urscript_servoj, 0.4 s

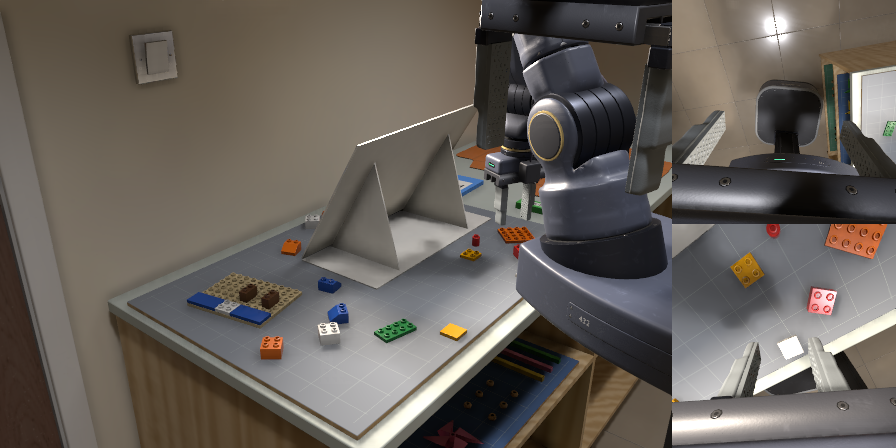R joints 102 12 -22 137 48 21 -65, -60 -406 117, 0 0 -100, -98 21 0, 45. L joints -31 28 -1 67 -17 94 30, 469 72 454, 0 0 -100, 0 -100 0, 110. Torso joints 574. Base. Camera 812 327 577, -50 -77 -39, -83 56 -3
servoj([1.7721, 0.2100, -0.3919, 2.3973, 0.8359, 0.3648, -1.1283]) # right
rq_move(150) # right
servoj([-0.5368, 0.4906, -0.0232, 1.1769, -0.2919, 1.6475, 0.5193]) # left
rq_move(0) # left
set_torso([0.574])
set_base([0.000, 0.000, 0.0000])

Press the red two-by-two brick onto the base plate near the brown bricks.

servoj([1.9719, 0.4741, -0.3117, 2.2450, 1.1811, 0.3835, -1.3242]) # right
servoj([-0.5368, 0.4909, -0.0234, 1.1776, -0.2925, 1.6466, 0.5195]) # left
set_base([0.000, 0.000, 0.0001])
